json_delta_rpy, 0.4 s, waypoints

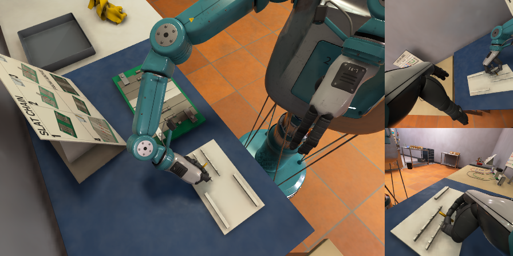R 436 -233 26, -49 23 -84, 37 93 4, 0, tips 18 37 106, 19 52 108, 7 44 63. L 342 -57 321, 0 0 -100, -100 0 0, 96, tips 15 12 123, 21 -106 124, 4 -106 125. Base. Camera 644 -133 702, -42 -26 -87, -50 87 -2

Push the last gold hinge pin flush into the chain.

{"right": {"position": {"x": -88.5, "y": -123.7, "z": 30.2}, "rotation": {"roll": -3.1, "pitch": -7.5, "yaw": -2.3}, "thumb": {"thumb_x": 0.3, "thumb_y": 4.7, "thumb_z": -1.9}, "index": {"index_x": 1.0, "index_y": -5.6, "index_z": -3.2}, "middle": {"middle_x": 0.0, "middle_y": 0.1, "middle_z": 0.0}}, "left": {"position": {"x": -0.3, "y": -0.4, "z": 0.1}}}
